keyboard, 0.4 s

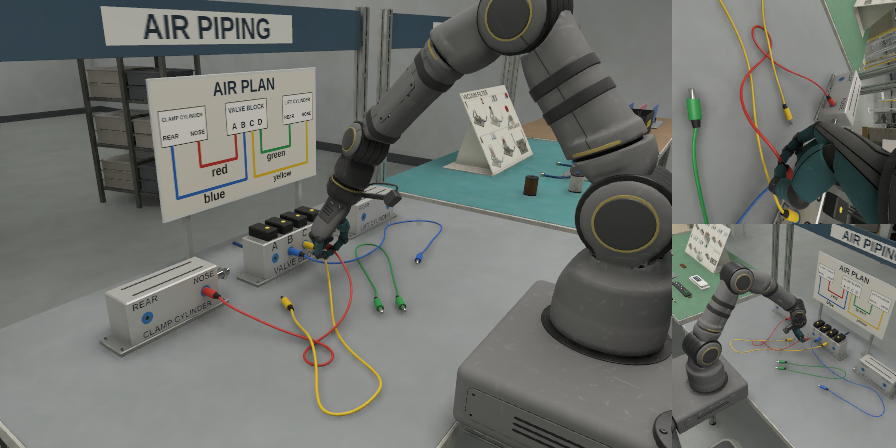R -3 375 854, 13 87 48, -80 38 -47, 0, tips 14 30 90, 17 45 92, 5 38 53. Base. Camera 450, 0 35 94, 100 -1 0

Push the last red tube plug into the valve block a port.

> a38 f28 w6 i1 q13 l5
